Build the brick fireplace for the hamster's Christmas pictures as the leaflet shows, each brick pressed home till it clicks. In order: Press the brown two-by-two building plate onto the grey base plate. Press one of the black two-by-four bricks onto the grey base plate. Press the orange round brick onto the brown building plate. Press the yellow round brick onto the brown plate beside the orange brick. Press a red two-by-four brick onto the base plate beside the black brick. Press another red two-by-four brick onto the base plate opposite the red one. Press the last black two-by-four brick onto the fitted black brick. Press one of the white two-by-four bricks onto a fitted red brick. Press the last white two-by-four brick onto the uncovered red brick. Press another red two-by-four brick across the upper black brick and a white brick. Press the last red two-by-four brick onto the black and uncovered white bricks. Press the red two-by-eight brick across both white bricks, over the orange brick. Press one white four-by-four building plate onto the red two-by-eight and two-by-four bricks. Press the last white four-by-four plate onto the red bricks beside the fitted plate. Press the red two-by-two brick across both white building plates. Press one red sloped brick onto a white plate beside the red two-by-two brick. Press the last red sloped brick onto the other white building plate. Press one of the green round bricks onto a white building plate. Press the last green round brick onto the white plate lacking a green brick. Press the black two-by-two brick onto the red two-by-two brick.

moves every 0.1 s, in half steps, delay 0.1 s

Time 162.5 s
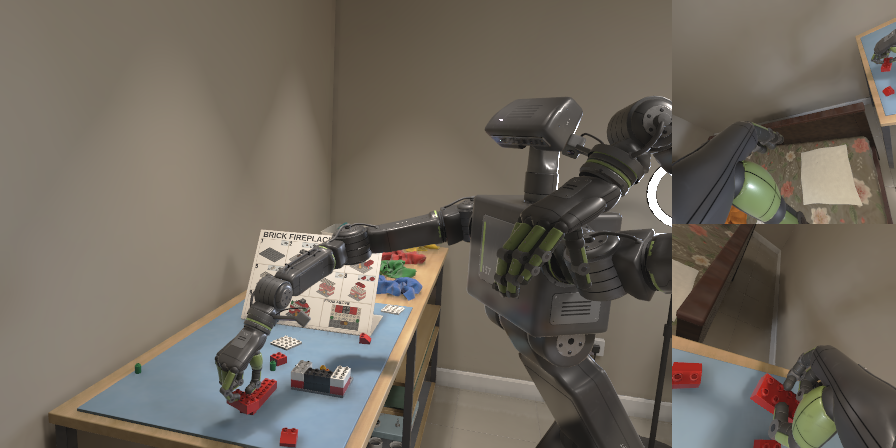C510 R460635495499600500440500420008t518531606i518563608m506544567r490542560l479541554e513572578 L571545408500600500597500524096t515512623i521394624m504394625r487393622l472396602e660529406

hold
hold
hold
hold
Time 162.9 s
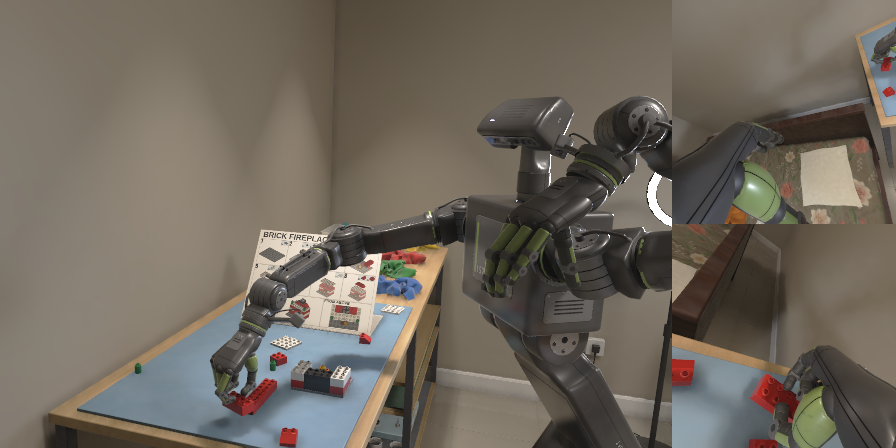C510 R457636496500600500440500420008t518531606i518563608m506544567r490542560l479541554e513572578 L567545409501600500597499524096t515512623i521394624m504394625r487393622l472396602e660530406

hold
hold
hold
hold
